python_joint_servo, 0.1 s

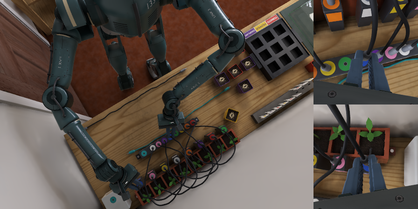R joints 89 29 -96 48 101 -45 -12, 739 -218 131, 57 30 -77, 46 -89 0, 11. L joints 98 13 -116 89 55 -52 83, 589 -9 86, 63 -16 -76, -23 -97 2, 11. Torso joints 370. Base. Camera 563 -92 1040, -13 7 -99, 34 94 2
right.servo_j([1.552, 0.498, -1.676, 0.834, 1.771, -0.786, -0.209])
right.gripper.move(0.011)
left.servo_j([1.712, 0.232, -2.018, 1.554, 0.952, -0.899, 1.452])
left.gripper.move(0.011)
torso.move(0.370)
base.move(0.000, 0.000, 0.000)

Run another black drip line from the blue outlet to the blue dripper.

right.gripper.move(0.000)
left.gripper.move(0.000)
